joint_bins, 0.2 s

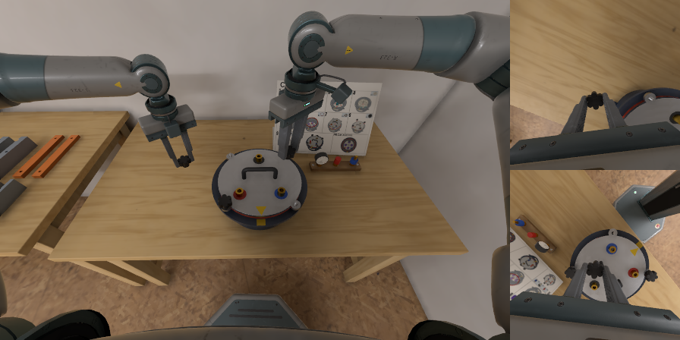R joints 105 29 -91 114 -76 90 -135, 515 -81 249, 1 0 -100, -66 75 -1, 37. L joints 106 47 -105 115 -82 83 101, 545 241 173, -1 1 -100, 57 -82 -1, 37. Torso joints 644. Base. Camera 133 3 606, 65 2 -76, 2 -100 0

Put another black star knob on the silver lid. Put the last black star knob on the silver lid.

124 135 131 158 126 125 98 0 132 107 129 112 136 128 188 0 128 128 128 128
